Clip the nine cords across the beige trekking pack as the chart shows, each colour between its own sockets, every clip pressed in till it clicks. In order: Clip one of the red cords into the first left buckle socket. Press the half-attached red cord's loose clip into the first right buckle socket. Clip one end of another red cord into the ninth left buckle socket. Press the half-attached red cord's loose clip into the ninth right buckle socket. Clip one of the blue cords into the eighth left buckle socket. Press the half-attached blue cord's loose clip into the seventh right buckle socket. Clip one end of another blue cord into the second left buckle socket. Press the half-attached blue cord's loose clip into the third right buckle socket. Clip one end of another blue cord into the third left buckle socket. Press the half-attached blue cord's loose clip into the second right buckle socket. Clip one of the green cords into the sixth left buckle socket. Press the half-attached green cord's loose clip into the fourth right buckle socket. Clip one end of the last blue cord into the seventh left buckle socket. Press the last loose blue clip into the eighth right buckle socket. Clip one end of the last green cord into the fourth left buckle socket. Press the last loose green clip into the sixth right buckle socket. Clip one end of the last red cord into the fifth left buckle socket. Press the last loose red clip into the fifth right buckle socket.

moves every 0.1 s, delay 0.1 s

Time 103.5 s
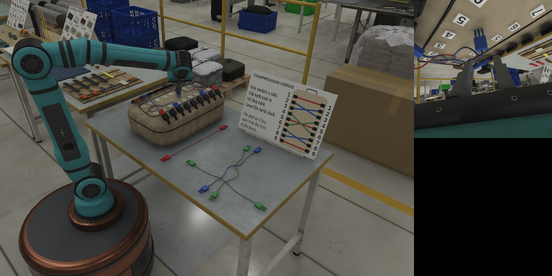C534 R465662608486573566402499481034

hold
R499511501501500499500
R498522502502499499500
R497529507
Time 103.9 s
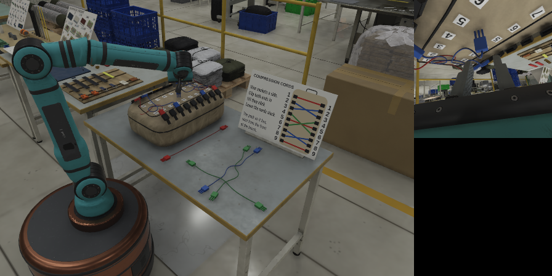C534 R465664608486573566402499480034

R496527510
R496519509
R497510506
hold
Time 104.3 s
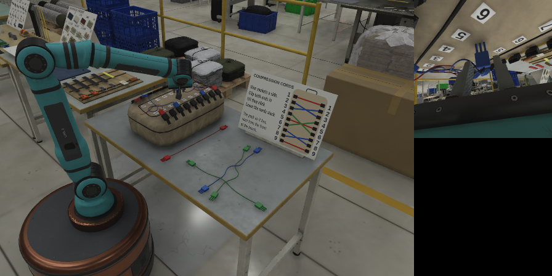C534 R464672611485573567402499479034

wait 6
R499499500
hold
hold
R499499500500500500466
hold
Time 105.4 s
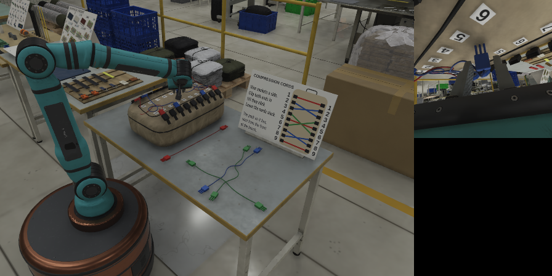C534 R464672612485573567402500479034

hold
hold
R502493501498499498500
R507483503494497494500
R514478507488494489500
